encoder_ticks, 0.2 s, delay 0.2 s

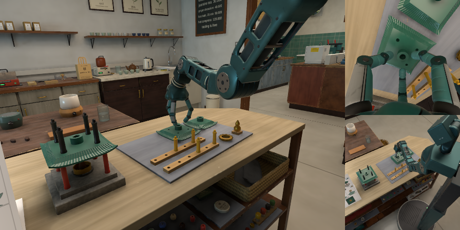R joints 42 30 73 11 -65 164, 490 -341 72, 0 0 -100, -90 44 0, 48, tips 0 -32 153, 28 16 152, -28 16 152. Torso joints 758. Base. Camera 164 429 360, 40 -87 -30, -91 -40 -4
2521,2392,2882,2168,1308,3909,48,0,-32,153,28,16,152,-28,16,152,758,0,0,2048

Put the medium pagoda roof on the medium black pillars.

2522,2389,2823,2175,1369,3895,32,0,-23,153,21,12,152,-21,12,152,758,0,0,2048
